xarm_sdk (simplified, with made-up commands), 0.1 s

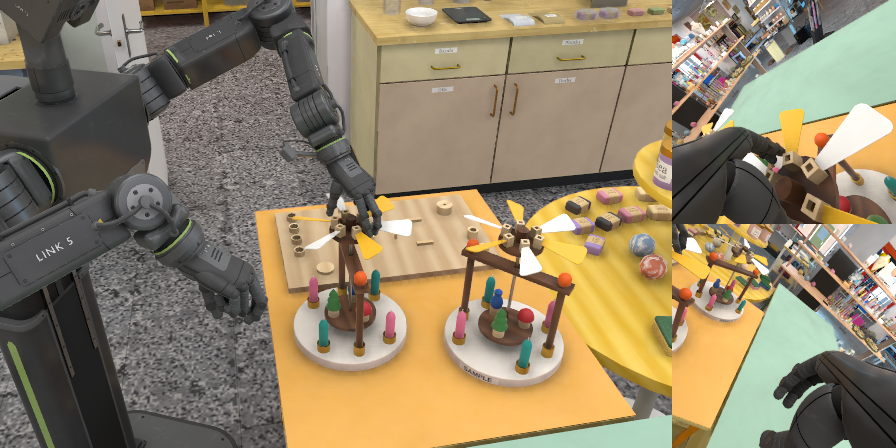R 454 -251 334, 0 0 -100, 99 17 0, 30, tips 12 18 104, 20 61 105, 6 60 105, -8 34 55, -18 33 50. L 528 104 265, 0 -3 -100, -89 45 -2, 81, tips 13 11 103, 20 -89 104, 5 -89 105, -8 -33 55, -18 -33 50. Base. Camera 758 -842 909, -22 80 -56, 97 26 -1
right.set_servo_cartesian([454.2, -251.1, 334.3, -179.8, 0.2, 99.8])
right.set_gripper_position(315)
right.move_thumb(12.3, 18.2, 104.3)
right.move_index(19.9, 60.7, 105.2)
right.move_middle(5.6, 60.5, 105.1)
right.move_ring(-8.4, 34.1, 55.2)
right.move_little(-17.8, 32.6, 50.2)
left.set_servo_cartesian([527.6, 103.7, 265.2, -179.1, -1.4, -116.9])
left.set_gripper_position(850)
left.move_thumb(13.2, 10.9, 103.1)
left.move_index(20.0, -89.0, 104.4)
left.move_middle(5.2, -89.4, 105.0)
left.move_ring(-8.1, -33.4, 55.2)
left.move_little(-18.0, -32.8, 50.2)
base.move(0.0, 0.0, 0.0)

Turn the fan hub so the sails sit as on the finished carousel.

right.set_servo_cartesian([454.0, -251.1, 334.2, -179.8, 0.2, 99.8])
right.set_gripper_position(316)
right.move_thumb(12.4, 18.0, 104.3)
right.move_index(20.0, 60.2, 105.0)
right.move_middle(5.6, 60.2, 105.1)
right.move_ring(-8.7, 34.0, 54.5)
right.move_little(-17.3, 32.7, 49.6)
left.set_servo_cartesian([527.5, 103.5, 255.8, -179.1, -1.4, -116.9])
left.move_thumb(13.2, 11.1, 103.3)
left.move_index(19.7, -88.7, 104.4)
left.move_middle(5.3, -89.6, 105.0)
left.move_little(-17.9, -32.8, 49.5)
base.move(0.2, -0.1, 0.0)
